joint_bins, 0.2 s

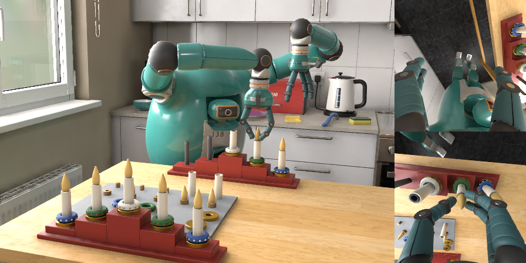R joints 112 58 -81 108 -71 87 -148, 413 -106 154, -1 0 -100, 75 67 -1, 14, tips 0 -16 146, 12 16 147, -12 15 146. L joints 111 69 -62 117 -61 101 0, 350 155 251, 1 0 -100, 19 -98 0, 126, tips 0 75 145, 12 -74 147, -12 -74 147. Torso joints 473. Base. Camera 1485 -1167 467, -78 60 -20, 61 79 1

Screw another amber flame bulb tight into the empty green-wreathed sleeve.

130 129 125 128 129 125 147 13 128 130 128 128 129 128 128 126 128 128 128 128 128 128 128 128 255 128 128 128 128 128 128 128 128 128 128 128 128 128
